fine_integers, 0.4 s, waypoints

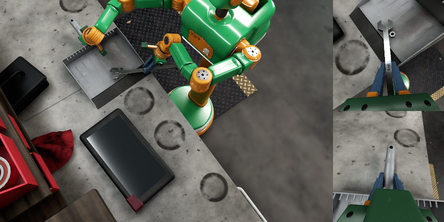R 414 -433 1061, -7 -62 -78, -100 9 1, 26. L 315 -129 1048, 37 -25 -90, -60 -80 -2, 18. Camera 722 304 2207, -27 -19 -94, -71 70 6
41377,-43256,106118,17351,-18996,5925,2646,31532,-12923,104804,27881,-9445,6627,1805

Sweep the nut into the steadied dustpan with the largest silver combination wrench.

41327,-43269,106102,17345,-18946,5812,2048,34174,-6360,107860,28453,-8070,6893,0
